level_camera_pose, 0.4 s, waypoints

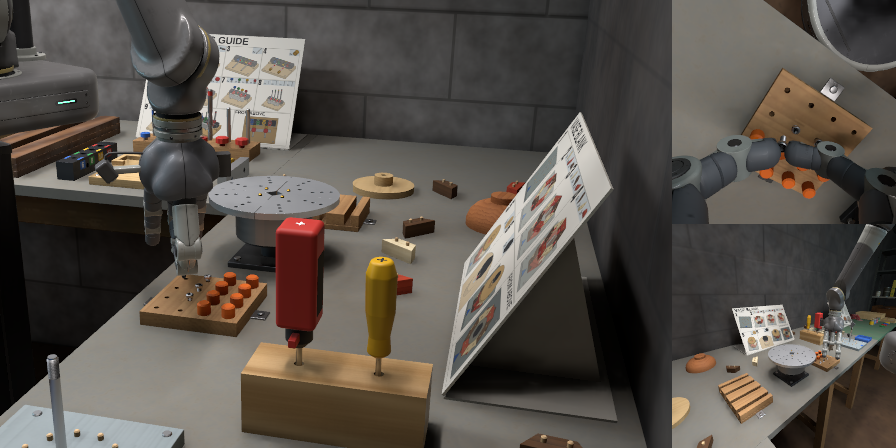R -193 397 970, -1 100 4, -30 -4 95, 2, tips 0 -15 159, 30 107 170, 0 11 160, -30 106 171. Camera 478, 1 33 95, 100 -3 0
R452599492499600504470496595002t500500500i500500500m500500500r500500500

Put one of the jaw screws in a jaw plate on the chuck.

R457583510499600504470496595000t500507496i500495503m500492495r500491505
